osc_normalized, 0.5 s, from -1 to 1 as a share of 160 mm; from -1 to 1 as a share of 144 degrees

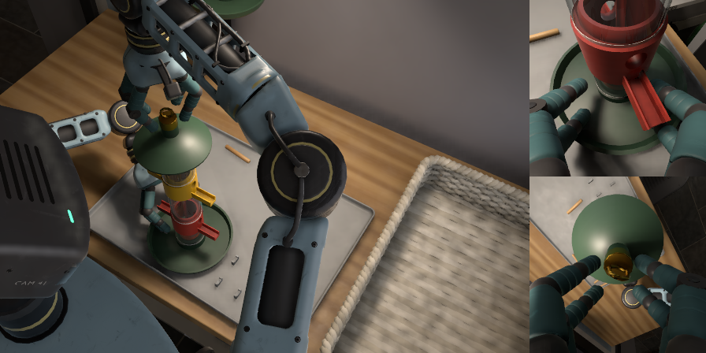R 391 122 361, -1 0 -100, -84 54 1, 33, tips 18 -24 131, 19 25 131, -19 24 131, -19 -24 131. L 395 143 36, -26 -72 -64, -94 34 0, 60, tips 19 38 131, 19 -38 131, -19 -38 131, -19 38 131. Base. Camera -5 -303 970, 50 31 -81, 54 -84 1

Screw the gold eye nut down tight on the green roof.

[-0.020, 0.012, -0.002, 0.001, 0.001, 0.087, 0.41, 0.000, 0.000, 0.000, 0.000, 0.000, 0.000, 0.000, 0.000, 0.000, 0.000, 0.000, 0.000, 0.000, 0.000, 0.000, 0.000, 0.000, 0.000, -0.07, 0.000, 0.000, 0.000, 0.000, 0.000, 0.000, 0.000, 0.000, 0.000, 0.000, 0.000, 0.000, 0.000, 0.000, 0.000]
